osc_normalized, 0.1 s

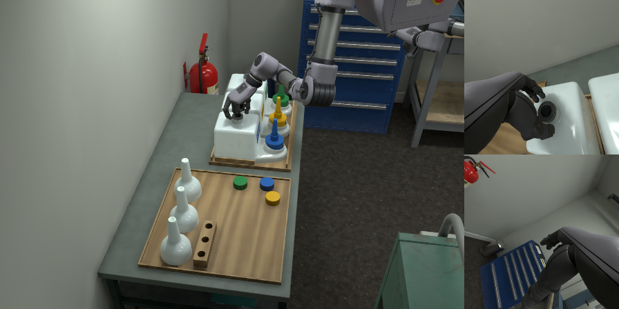R 309 -300 329, 56 -32 -77, 83 26 49, 96, tips 15 -12 123, 26 105 124, 5 106 125, -16 106 122, -40 102 103. L 256 455 208, 0 -1 -100, 0 -100 1, 55, tips 15 -12 124, 24 -82 126, 5 -82 125, -11 -40 66, -27 -38 59. Base. Camera -1146 997 1234, 73 -27 -63, -36 -93 -1

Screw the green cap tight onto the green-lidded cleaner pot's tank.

[0.000, 0.000, 0.000, 0.000, 0.000, 0.000, -1.00, 0.000, 0.000, 0.000, 0.000, 0.000, 0.000, 0.000, 0.000, 0.000, 0.000, 0.000, 0.000, 0.000, 0.000, 0.000, -0.055, 0.020, 0.040, 0.000, -0.002, -0.007, -0.39, 0.000, 0.000, 0.000, 0.000, 0.000, 0.000, 0.000, 0.000, 0.000, 0.000, 0.000, 0.000, 0.000, 0.000, 0.000, 0.000, 0.000, 0.000]
